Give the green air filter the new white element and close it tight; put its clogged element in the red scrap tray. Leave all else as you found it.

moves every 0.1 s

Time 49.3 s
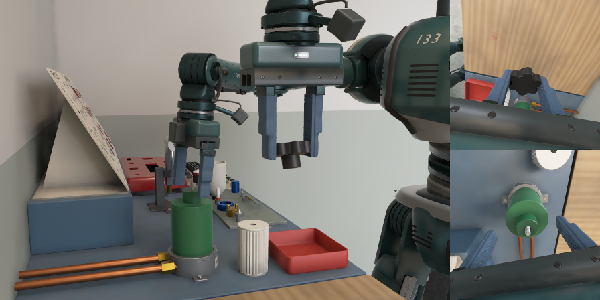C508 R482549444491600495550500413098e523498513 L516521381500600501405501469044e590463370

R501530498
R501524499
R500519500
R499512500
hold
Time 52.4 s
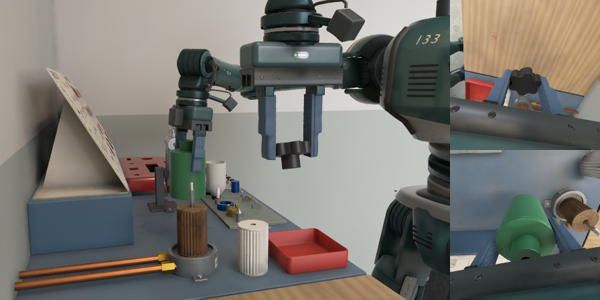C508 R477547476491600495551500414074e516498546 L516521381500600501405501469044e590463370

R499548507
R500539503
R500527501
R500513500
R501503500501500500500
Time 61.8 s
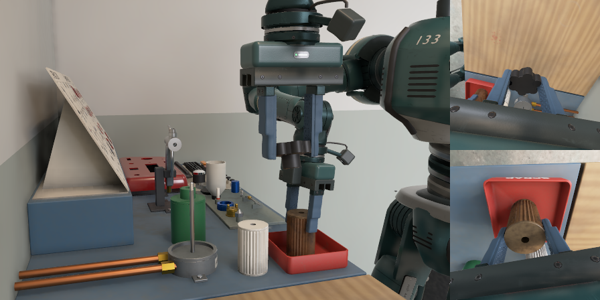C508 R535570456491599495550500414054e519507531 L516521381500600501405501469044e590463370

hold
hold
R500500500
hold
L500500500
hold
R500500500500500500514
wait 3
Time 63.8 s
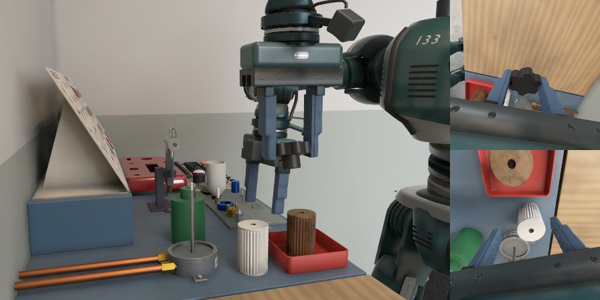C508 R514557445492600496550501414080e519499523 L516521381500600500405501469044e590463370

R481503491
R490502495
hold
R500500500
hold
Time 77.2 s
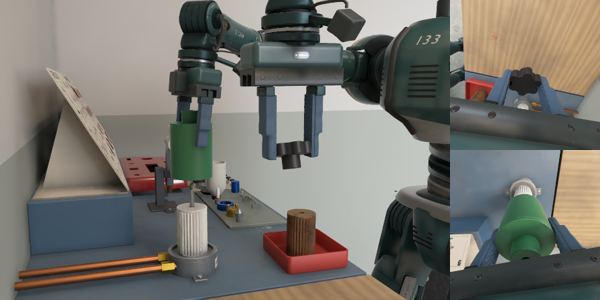C508 R482529443491599495551501414074e524482511 L516521381500600501405501469044e591463370

R500535501
R500537500
R500536500
R500529500
R500521500
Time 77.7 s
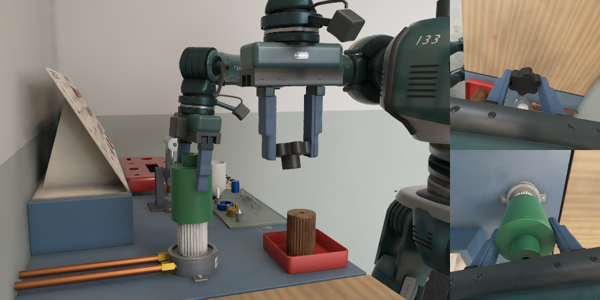C508 R482548443491600495550500414074e523492512 L516521381500600501405501469044e591463370

R501514500
R501510500
R500508500
R500507500
R500504500
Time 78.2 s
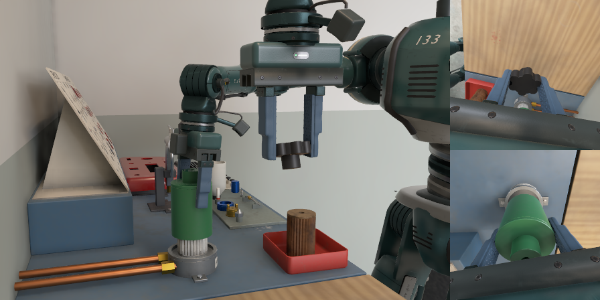C508 R482554443491599495550500414074e523496512 L516521381500600501405501469044e591463370

hold
hold
R501507500
R500514500
R500515500
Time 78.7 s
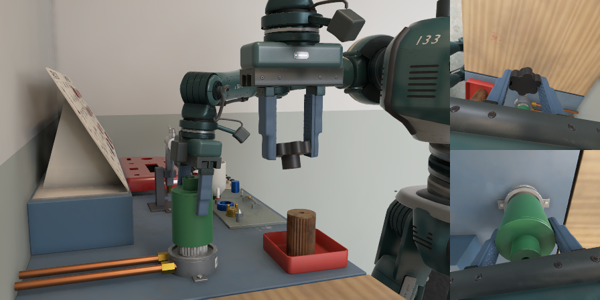C508 R482558443491599495550500414074e523498512 L516521381500600501405501469044e590463370

R500512500
R501510500
R500508500
R500505500
hold
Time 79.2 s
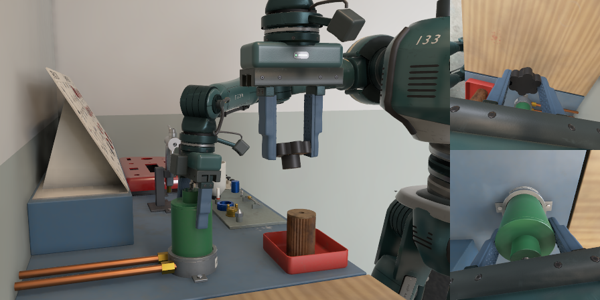C508 R482563443491599495551500414074e524500511 L516521381500600501405501469044e590463370

hold
R500499500
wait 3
R500500500500500500514
hold
hold
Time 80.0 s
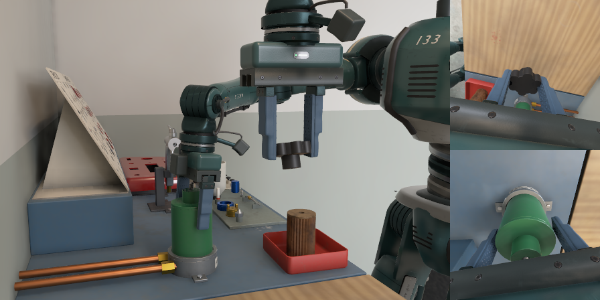C508 R482563443491599495551500414088e524500511 L516521381500600501405501469044e590463370

hold
R500497500
R500487500
R500474500
R500461500
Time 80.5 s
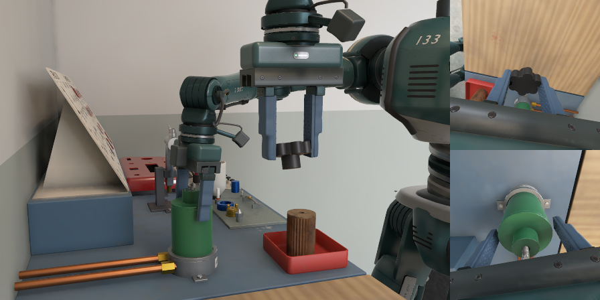C508 R482557443491599495550500414088e523497512 L516521381500600501405501469044e590463370

R501453502 L498500504500499501500
R500451508 L493501514501496501500
R499456518 L486502527503493502500
R499468533 L479504540504490503500
R499479544 L476504547505489504500
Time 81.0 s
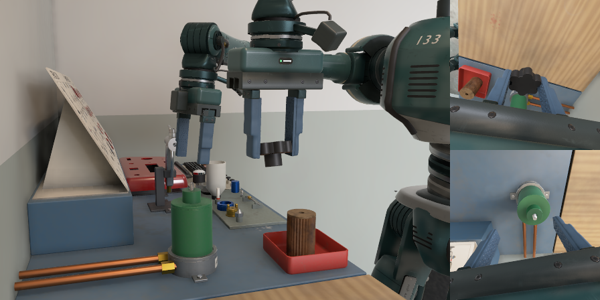C508 R482534451491599495551501414088e519485522 L510522392497600504409499460044e585463374

R498485549 L475504549505488504500
R498489550 L474504549505487504500
R498490550 L474505549505487504500
R498490550 L474505549506488505500e478498523
R498490550 L474504549506488505500
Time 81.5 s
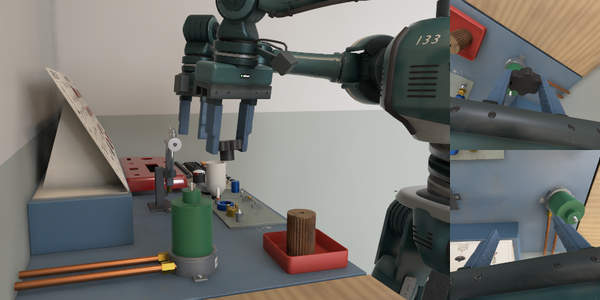C508 R480527478491599495550500414088e516483549 L496525419488599512421498439044e572463385

R499490550 L475505547505488504500
R499490550 L476508546505488504500
R499491545 L478511541504489504500
R499493534 L482514533503491503500
R499495522 L487517523503494502500
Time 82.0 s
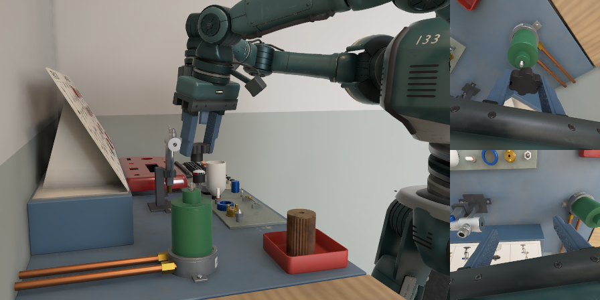C508 R478522503491599495550500414088e521482570 L483530443479596516436499423044e560465399

R499498510 L493521512502497502500
L497519504e496504505
hold
L500501500
hold
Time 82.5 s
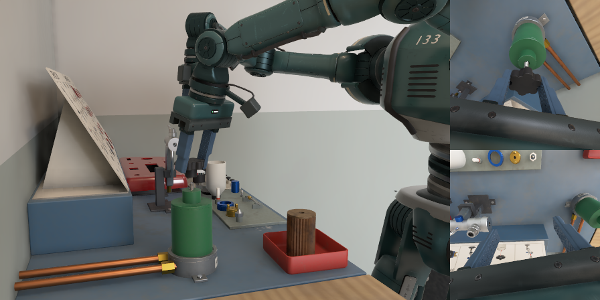C508 R478521506491600495550501414088e521482572 L481537446477596517438499422044e558467402

hold
L500504499
L500507499
L500508499
L500508500
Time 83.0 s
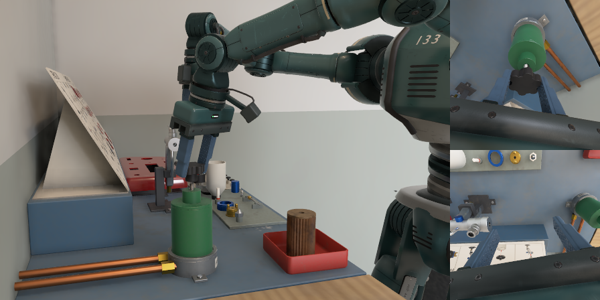C508 R478521506491600496550501414088e521482572 L481540446477596517438499422044e558469401

L500508500
L500507500
L500504500
hold
hold
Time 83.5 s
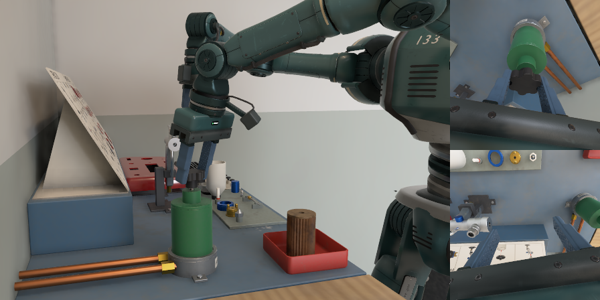C508 R478521506491600495550501414088e521482572 L481542446477596517438499422044e557470402

L500502500500500500518
hold
hold
hold
hold
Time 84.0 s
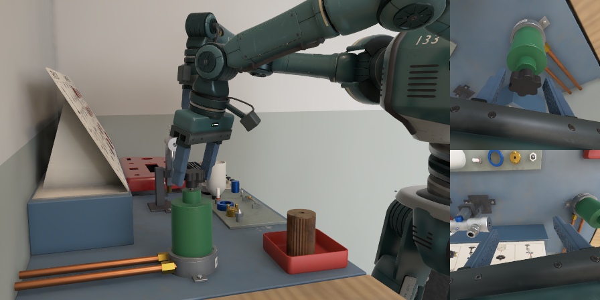C508 R478521506491600496550501414088e521482572 L481543446477596517438499422062e557470402

L500501500498500497500
L500503500495500493500
R500500500 L500506501492500489500
L500507500490500487500
L501506500491500488500
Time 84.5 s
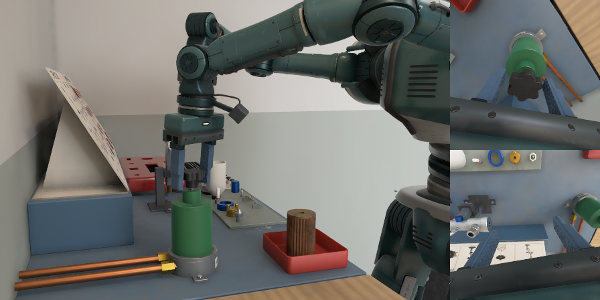C508 R478521506491600496550501414088e521482572 L481545446494600505438500422062e552474412

L501504500493500492500
L501502499496500496500
hold
hold
hold
L499500500500500500475
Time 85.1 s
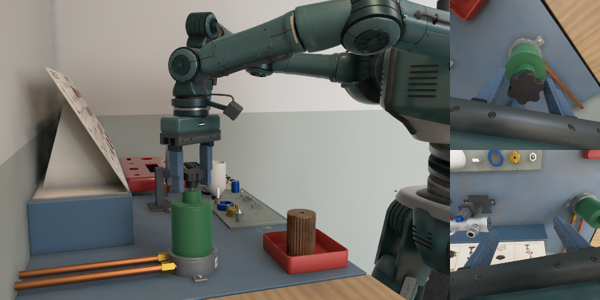C508 R478521505491600496550501414088e521482572 L481546445500600500438500422062e550476418

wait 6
L500500500500500500490
hold
hold
hold
hold
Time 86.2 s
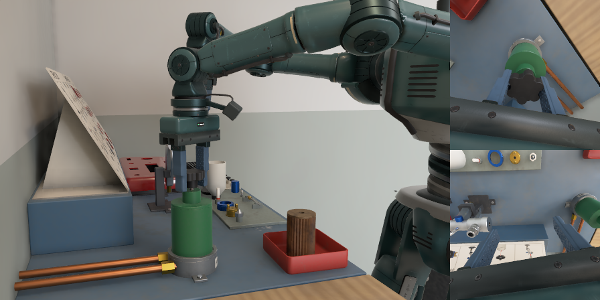C508 R478521505491600496550501414088e521482572 L481546445500600500438500422044e550477419

L500500500500523500500
L500500500500546500500
L500500500500554500500
L500500501500554500500
L501500501500555500500
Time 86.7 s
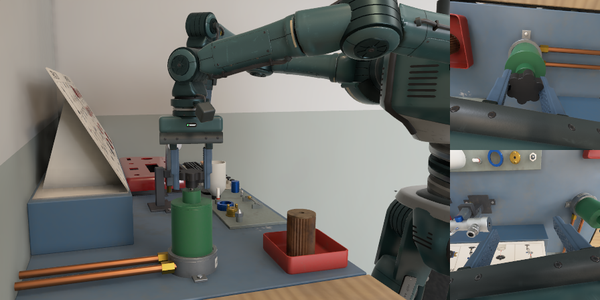C508 R478521505491600496550501414088e521482572 L481546445500600500400500496044e550479417

L501500501501555500500
L501501501500555500500
L501501501500554500500
L501501501500554500500
L501501500500555500500
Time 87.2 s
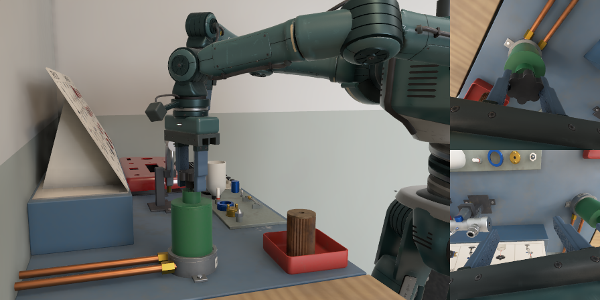C508 R478521505491600496550501414088e521482572 L481546445499600500437500578044e550481416

L501501500500555499500
L501501500500555499500
L501501500500555500500
L501501500500555500500
L501501500500554499500e500499502
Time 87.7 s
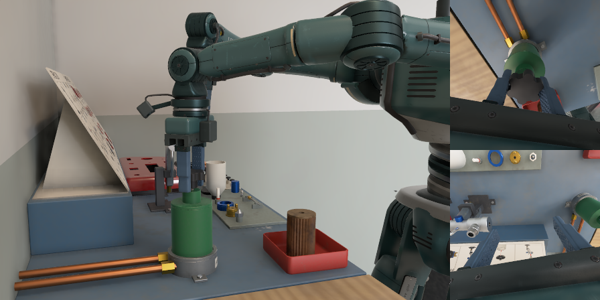C508 R478521505491600495550501414088e521482572 L481546446499600501546500589044e550483415

L501501500500555499500
L501501500500555500500
L501501500500555500500
L501501500500554499500
L501501500500555500500
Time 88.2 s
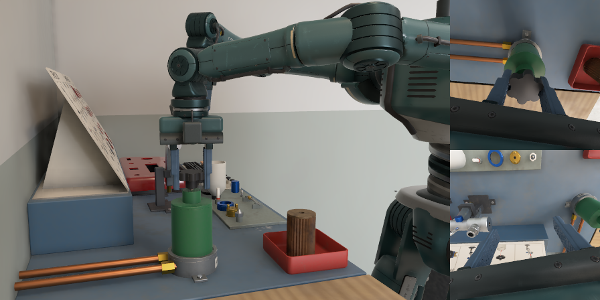C508 R478521505491600495550501414088e521482572 L481546446500600501599500516044e550484415

L501501500500555500500
L501501500500554500500
L501501500500555500500
L501501500500553500500
L501501500500542500500
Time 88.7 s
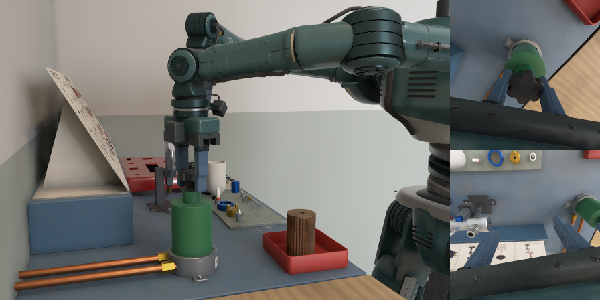C508 R478521505491600495550501414088e521482572 L481546446500600501564501423044e550485414

L501502500500529500500
L501501500500518500500
L501501500500510500512
L501501500500504500500
L500501500
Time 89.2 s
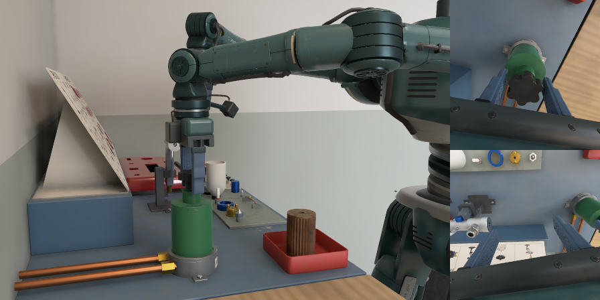C508 R478521505491600496550501414088e521482572 L482547446500600501537501407056e550486414

hold
L499500500500496500500
L500500500500478500500
L500500500500458500500
L500500500500449500500
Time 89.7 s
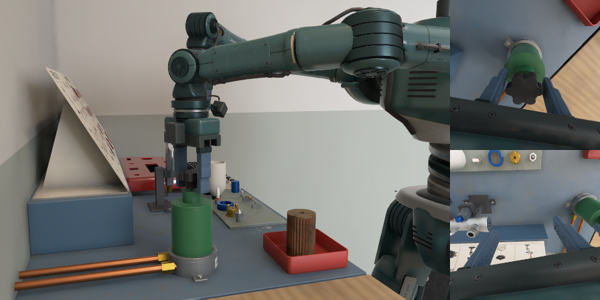C508 R478521505491600495550501414088e521482572 L481547446500600501572501431056e550486414

L500500500500447500500
L500499500500447500500
L500499500500447500500e500495501
L500500500500447500500
L500500500500447500500
